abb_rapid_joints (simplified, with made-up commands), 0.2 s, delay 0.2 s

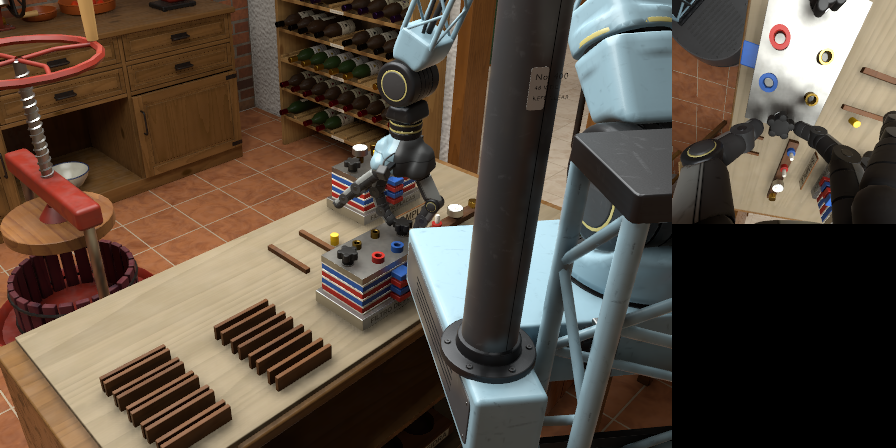R joints -3 39 17 122 -29 22 -9, 576 157 158, 0 0 -100, 62 79 0, 39, tips 0 -40 176, 30 124 157, 0 23 179, -30 122 160. Torso joints 686. Base. Camera -529 393 810, 86 -8 -51, -10 -99 -1
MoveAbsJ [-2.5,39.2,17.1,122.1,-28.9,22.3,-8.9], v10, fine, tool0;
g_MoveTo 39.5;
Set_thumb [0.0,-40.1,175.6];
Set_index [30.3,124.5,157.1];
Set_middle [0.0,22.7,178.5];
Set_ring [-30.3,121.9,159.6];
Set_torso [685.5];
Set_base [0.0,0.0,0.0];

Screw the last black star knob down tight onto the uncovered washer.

MoveAbsJ [-3.6,38.7,15.0,122.7,-25.6,21.5,-3.3], v50, fine, tool0;
g_MoveTo 5.7;
Set_thumb [0.0,-0.1,161.3];
Set_index [30.3,114.7,165.0];
Set_middle [0.0,-26.4,147.1];
Set_ring [-30.3,113.7,166.4];
